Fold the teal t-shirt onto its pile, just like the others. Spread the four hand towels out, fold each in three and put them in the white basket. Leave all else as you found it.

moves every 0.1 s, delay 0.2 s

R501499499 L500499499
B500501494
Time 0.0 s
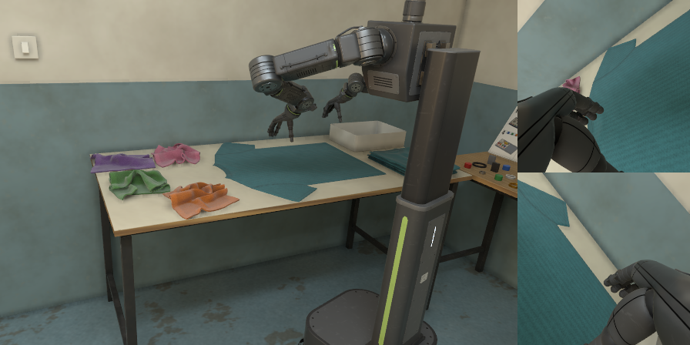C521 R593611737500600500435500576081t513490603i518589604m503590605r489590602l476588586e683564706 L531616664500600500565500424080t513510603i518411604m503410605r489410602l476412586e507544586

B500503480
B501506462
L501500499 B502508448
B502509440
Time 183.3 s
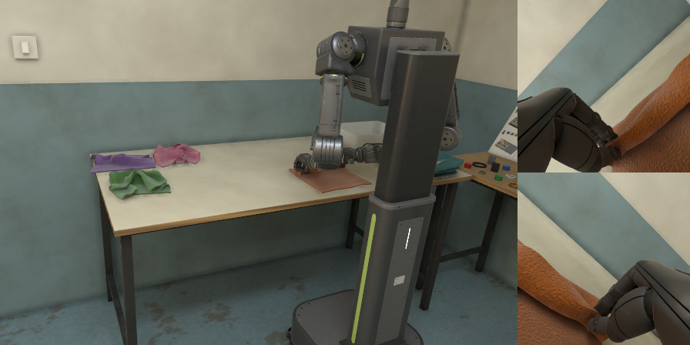C521 R600653699477585547463447577001t512528605i515543605m507541607r489538602l477540592e678597626 L554653673477585548536553423001t513474604i519461604m505461606r489461603l477460592e558597568

hold
hold
R500500501 L499500500
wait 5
Rt503524490 L500500500499500499500m499507496
R501500500498500499500t502516494i502494498m497497497r500506501l498505501 L500500499498500499500t501485495i498503498m498500498r500495500l498495501
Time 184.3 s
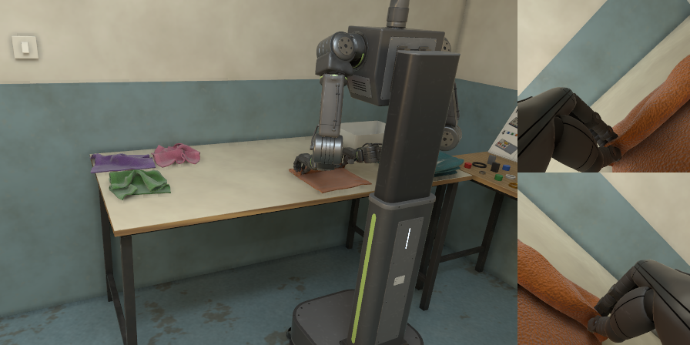C521 R600653699477585547463447577001t512528605i515543605m507541607r489538602l477540592e678597626 L554653673477585548536553423001t513474604i519461604m505461606r489461603l477460592e558597568

R501500499497500499500t501501498i502507500m497509499r499514501l498513501 L500500499497500498500t500498499i500490501m499489500r499485501l498485502
R501500499495500498500t500490500i502516501m498518499r500519501l499522500 L501500499496500498500t500508500i499479501m499479500r500481501l499479501
R500500499495500498500t500488500i501518499m499515499r500518500l501517500 L501500499495500498500t500511501i500481500m500480501r500483500
R500500499495500497500t500488500i501514499m500512499r501510499l501509499 L501500499495500498500i499485500m500487500r501491499l501493499
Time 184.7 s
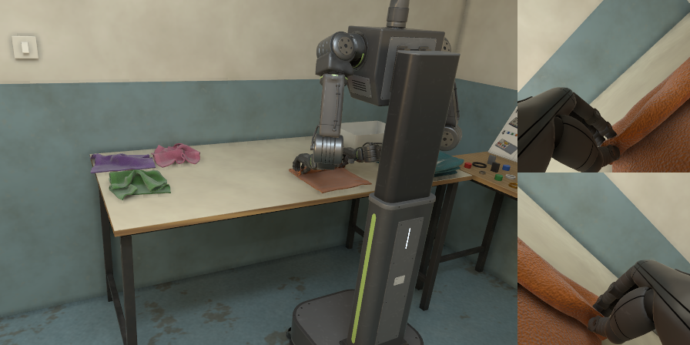C521 R601653699478587545462450578010t513527604i517549606m504550606r489551603l475552593e678597626 L554654673478587545537550422010t513474604i519452605m504451606r489449603l475447593e559597568

R500500499495500497500t500495500i501506499r501505499l501504499 L500501499494500497500t500504500i499494499r501494499l501495499
R500500499495500498500 L500500499495500497500t500501500i499499500m500499499l501497499
R500500499495500498500 L500500499495500498500
R500500499496500499500r500501500 L500500499496500498500
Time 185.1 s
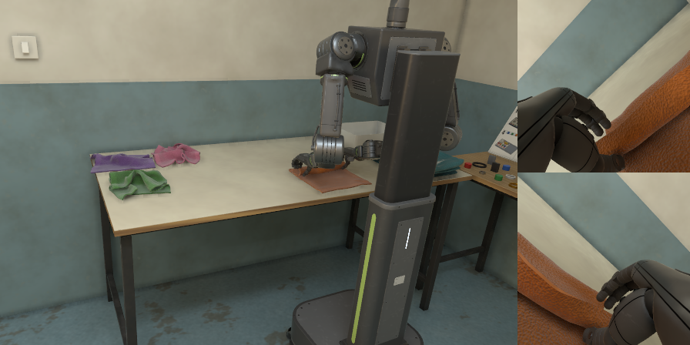C521 R601654699481590540461456581033t512517604i518562605m504562605r490561602l477563592e678597627 L554654673481590540539544419032t513483604i517438605m504438606r490438602l476437592e559597568

Rl500501500
hold
hold
hold
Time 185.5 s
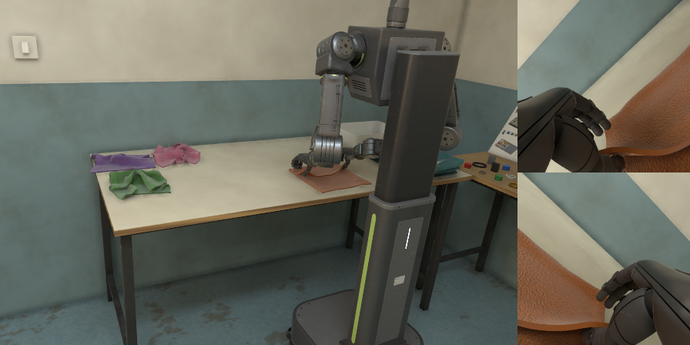C521 R601654698482591537461459582033t512517605i518562605m504562605r490562602l477564592e679597628 L555654672483591537540540418032t513483605i517439605m504438605r490438602l477436592e558597568

hold
R502500495498500499500t500499500i500501500m500501500r500501500l500501500 L502500495498500499500t500501500i500498500m500499500r500499500l500498500
R505499490496500497500 L505499490496500498500
R509499482493500496500 L509499482493500497500m500499500
R512498476490500495500r500501500 L512498476490500496500
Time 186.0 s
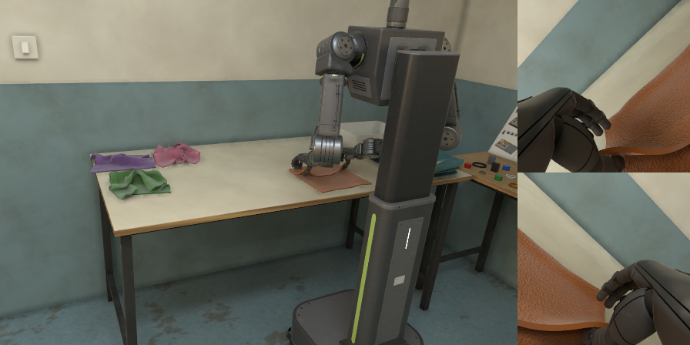C521 R601654697483592535460461583034t512516605i518563605m504563605r490563602l477565592e680597627 L555654671483592535540539417033t513484605i517437605m504438605r490437602l477435592e558596567

R514497470488500495500 L515496470489500495500
R515495466487500494500 L516494466488500494500
R517492462487500494500 L518492462487500494500
R519490459487500494500 L520491459486500494500e496487476
